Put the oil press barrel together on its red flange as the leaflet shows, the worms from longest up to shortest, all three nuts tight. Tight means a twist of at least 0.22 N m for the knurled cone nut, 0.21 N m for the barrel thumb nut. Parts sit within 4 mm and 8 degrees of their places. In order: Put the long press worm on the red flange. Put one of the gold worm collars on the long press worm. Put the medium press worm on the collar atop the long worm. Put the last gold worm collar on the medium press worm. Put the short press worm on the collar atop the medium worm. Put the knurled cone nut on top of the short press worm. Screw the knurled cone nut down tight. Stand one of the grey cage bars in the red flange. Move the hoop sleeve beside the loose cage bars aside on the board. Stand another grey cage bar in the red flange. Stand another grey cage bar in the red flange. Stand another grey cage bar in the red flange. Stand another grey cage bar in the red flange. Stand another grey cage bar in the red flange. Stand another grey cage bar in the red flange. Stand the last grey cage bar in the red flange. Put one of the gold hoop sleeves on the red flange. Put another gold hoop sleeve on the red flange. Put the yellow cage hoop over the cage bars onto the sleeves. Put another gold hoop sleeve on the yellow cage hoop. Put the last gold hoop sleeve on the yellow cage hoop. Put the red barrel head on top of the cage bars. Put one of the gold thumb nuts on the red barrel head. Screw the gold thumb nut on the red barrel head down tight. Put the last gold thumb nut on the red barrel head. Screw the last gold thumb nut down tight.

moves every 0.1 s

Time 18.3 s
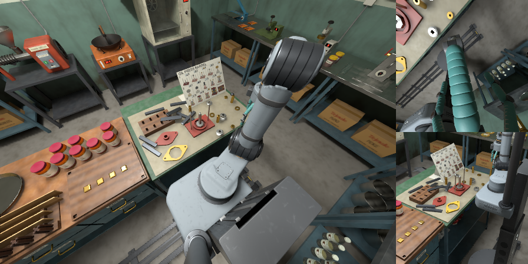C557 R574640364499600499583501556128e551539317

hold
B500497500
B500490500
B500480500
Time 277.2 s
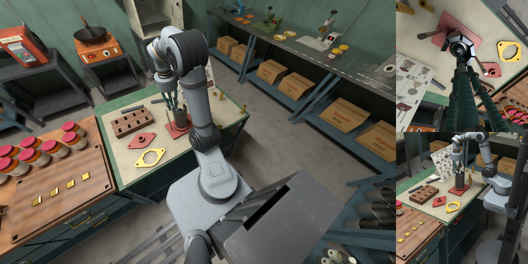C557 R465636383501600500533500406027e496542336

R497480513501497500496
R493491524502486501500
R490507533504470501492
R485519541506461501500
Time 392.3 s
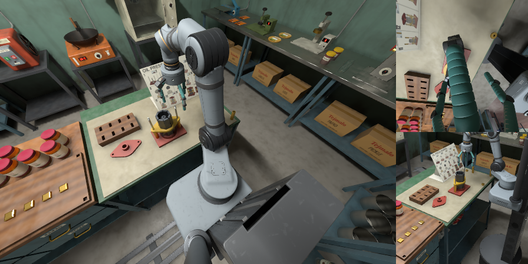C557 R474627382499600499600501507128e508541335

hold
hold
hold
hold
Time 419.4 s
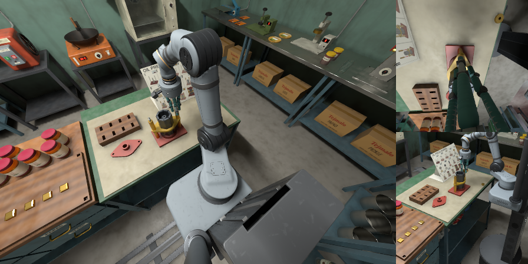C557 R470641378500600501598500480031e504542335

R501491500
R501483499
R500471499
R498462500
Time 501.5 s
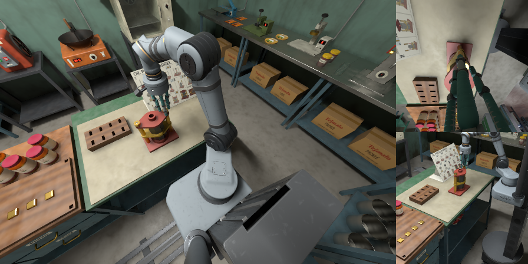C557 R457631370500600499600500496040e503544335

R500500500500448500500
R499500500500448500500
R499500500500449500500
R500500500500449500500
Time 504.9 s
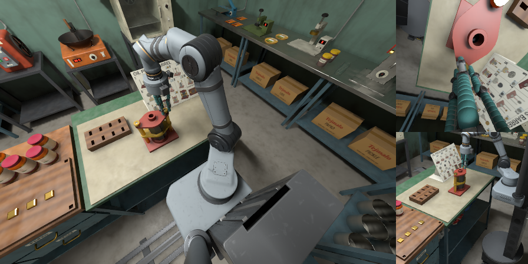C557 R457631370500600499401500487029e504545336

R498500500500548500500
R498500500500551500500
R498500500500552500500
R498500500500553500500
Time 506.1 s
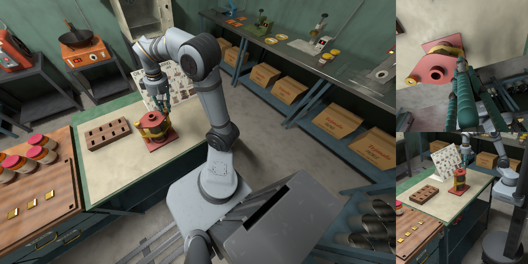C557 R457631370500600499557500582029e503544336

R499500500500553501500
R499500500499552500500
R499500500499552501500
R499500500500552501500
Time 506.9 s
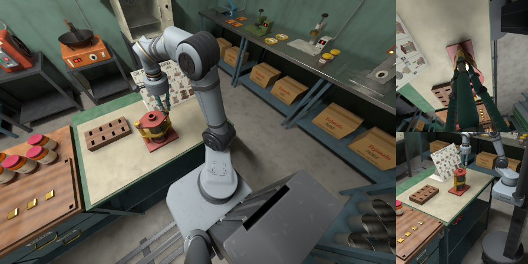C557 R457631370500600499582500443029e503543335

R499500499500552501500
R499500499500552501500
R499500499499552501500
R499500499499552501500
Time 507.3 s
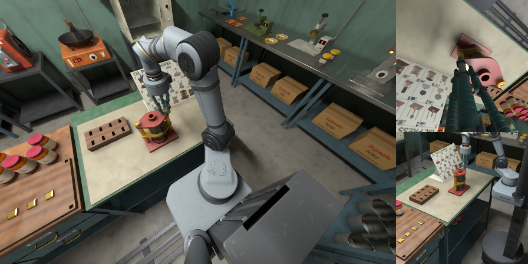C557 R457631370500600499518499402029e502543334

R499500499499552500500
R498500499499552500500
R498500499499551501500e500501500
R498500499499544501500
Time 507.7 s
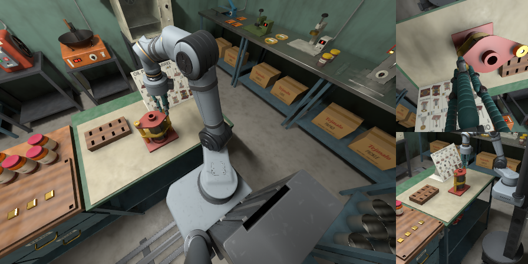C557 R457631370500600499444500417029e501542334

R498500499499534501500
R498500499500519501500
hold
hold
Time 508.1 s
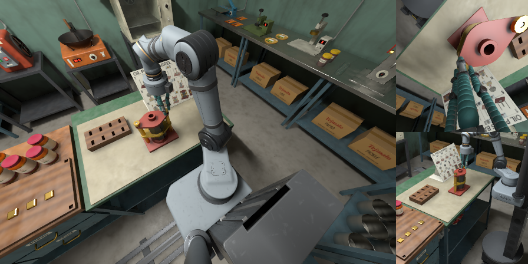C557 R457631370500600499420500440029e501542333

hold
R499500500500500500500
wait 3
R499500500500499500515
R499500500500499500511
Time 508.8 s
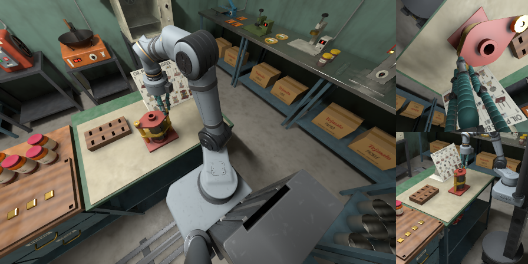C557 R457631370500600499420500440031e501542333

hold
R501500500500500500500
hold
R500500500500498500500
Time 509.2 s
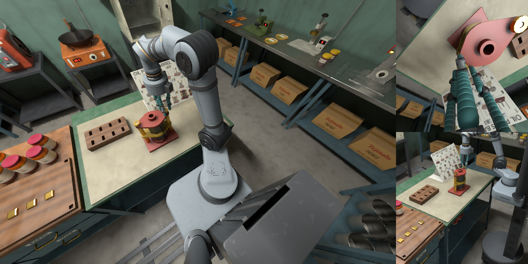C557 R457631370500600499420500440040e501542333

R500500500500491500500
R500500500500480500500
R500500500500469501500
R500500500500458500500
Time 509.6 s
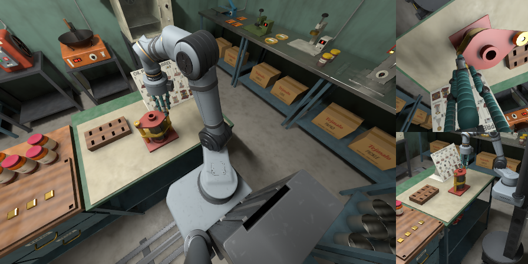C557 R457631370500600499440499420040e502542333

R500500500500451500500
R500500500500449500500
R500500500500449500500
R501500500500448500500
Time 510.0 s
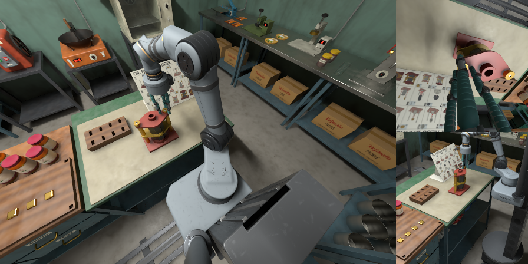C557 R457631370500600499511499401040e502543334

R500500500500448500500
R500500500501448500500
R500500500501448501500
R500500500500448500500
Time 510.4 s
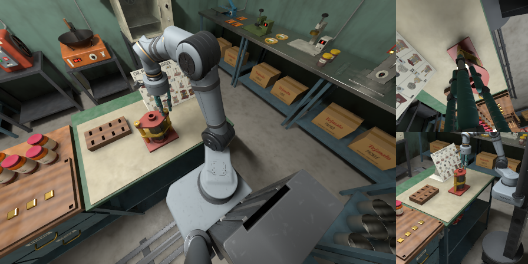C557 R458631370500600500578500438040e503543334

R500500500500449500500
R499500500500449500500
R500500500500448500500
R501500500500448500500
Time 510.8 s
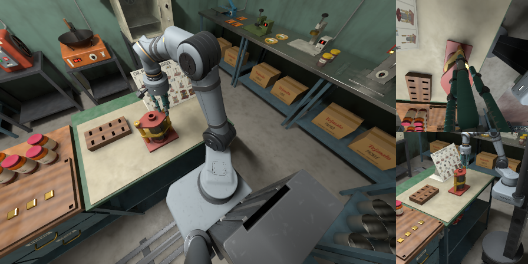C557 R457631370500600499599500510040e503543335

R500500500500448500500
R500500500500448500500
R500500500500448500500
R500500500500449500500
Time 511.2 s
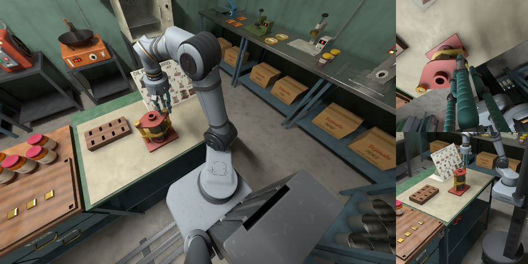C557 R457631370500600499563501578040e503544335

R500500500501448500500
R500500500501448500500e503503502
R500500500500448500500
R501500501500449500500
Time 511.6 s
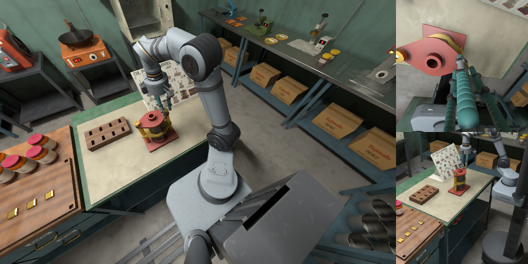C557 R457631370500600499490501599040e504545336

R500500500500449500500
R499500500500448500500
R500500500501448500500
R500500500501448500500
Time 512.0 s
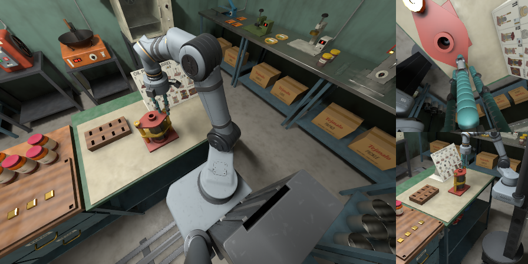C557 R457631370500600499430500571040e504545336

R500500500500448500500
R500500500500448500500
R500500500501452500500
R500500500501460500500
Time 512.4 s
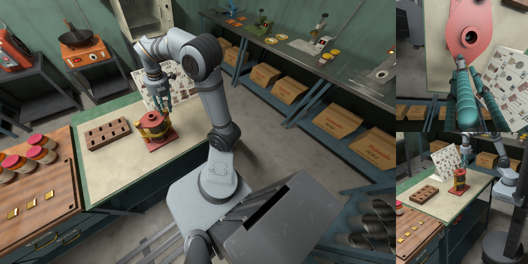C557 R458631370499600499400499493040e504545336

R500500500500471500500
R500500500500485500500
hold
hold
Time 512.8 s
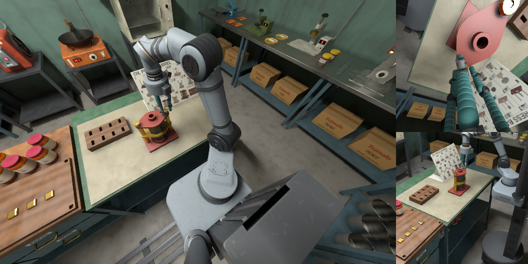C557 R458631370499600499406499466040e504545336

R500500500500501500480
hold
hold
hold
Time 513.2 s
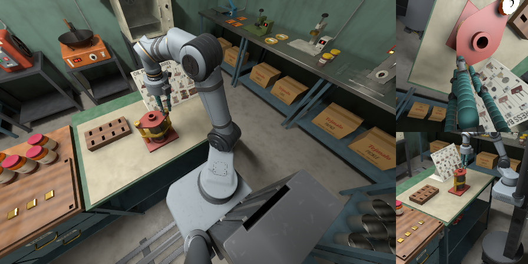C557 R458631370499600499406499467030e504545336

hold
hold
hold
hold
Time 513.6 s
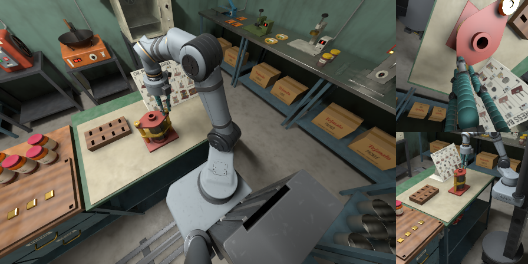C557 R458631370499600499406499467029e504545336

hold
hold
R500500501500513500500
R500500501500527500500
R500500501500539500500
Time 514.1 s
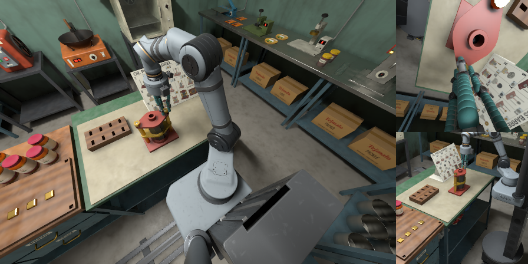C557 R457631370499600499401499486029e504545336

R500500501500548500500
R500500501499552500500e501502501
R500500501499552500500
R500500500499552500500
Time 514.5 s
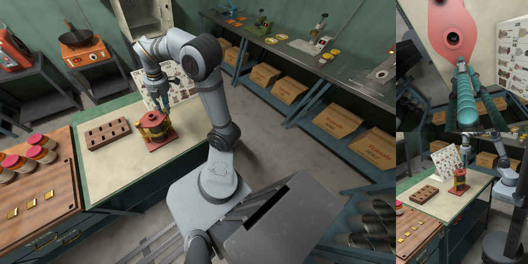C557 R457631370500600500418500557029e504545336

R500500500499552500500
R500500500499552500500
R501500500499552501500
R501500500499552501500
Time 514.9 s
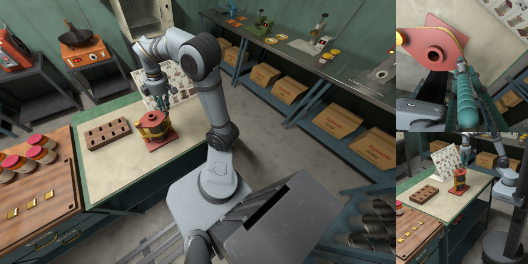C557 R457631370500600500482500598029e504544335

R500500500499552501500
R500500500499552500500
R500500499499552501500e502501501
R500500499499552501500
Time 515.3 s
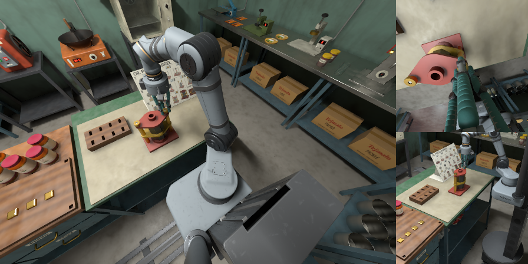C557 R458631370500600499556500583029e504544335

R500500499499553501500
R500500499499553500500
R500500499499552500500
R500500499499552500500
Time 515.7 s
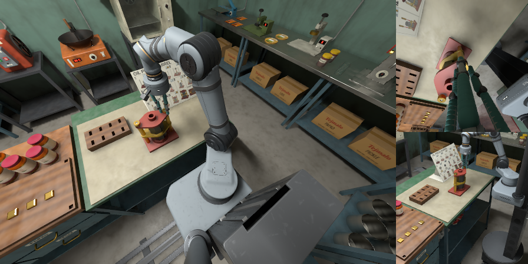C557 R458631370500600499598500518029e503544335

R499500499499552500500
R499500499499552500500
R499500499499552501500
R499500500499552501500e502501501
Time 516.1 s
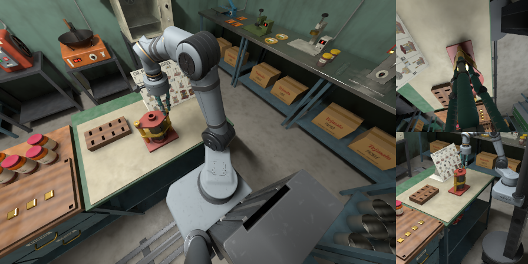C557 R458631370500600500582500443029e502543334

R499500500499552501500
R499500500499552501500
R499500500499552500500
R499500500499552500500
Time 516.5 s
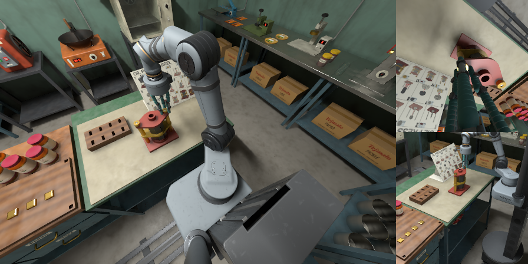C557 R458631370500600499518499402029e502543334

R499500500500552500500
R499500500500552500500
R499500501500551500500
R499500501500543500500e501500501
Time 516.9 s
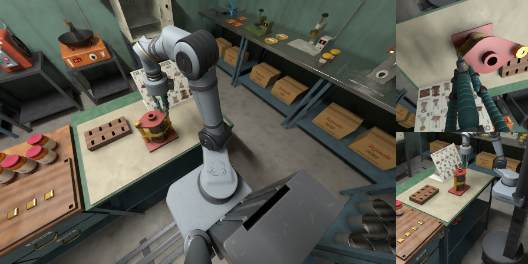C557 R457631370500600499444499417029e501542333

R500500501500533501500
R500500501500519501500
hold
hold
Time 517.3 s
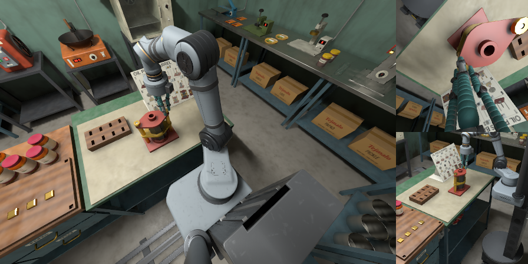C557 R458632370500600499421499439029e502542334

R500500501500500500515
R500500501500500500511
hold
hold
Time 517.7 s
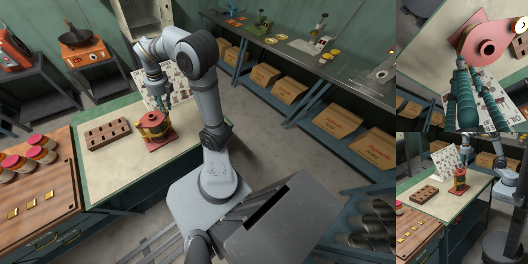C557 R458632370500600499421499439041e502542334

hold
R500500499500498500500
R500500500500494500500
R500500500500484500500
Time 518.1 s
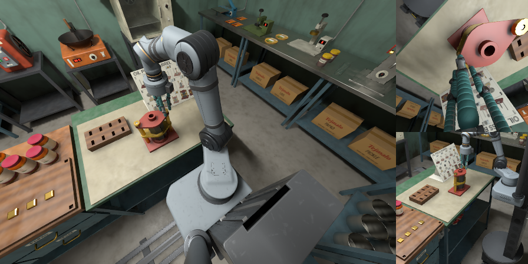C557 R458632370500600499423499436040e502542334

R500500500500472500500
R500500500500460500500
R500500500500451500500
R500500500500447500500
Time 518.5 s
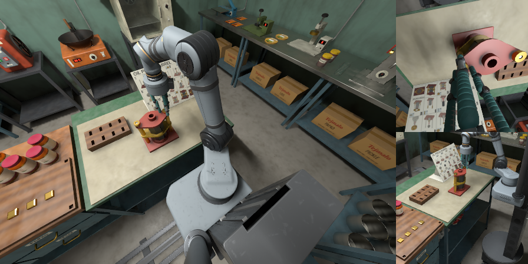C557 R458632370500600499470499405040e502543334

R500500500500446500500
R500500500501445500500
R500500500501446501500
R500500500500446500500
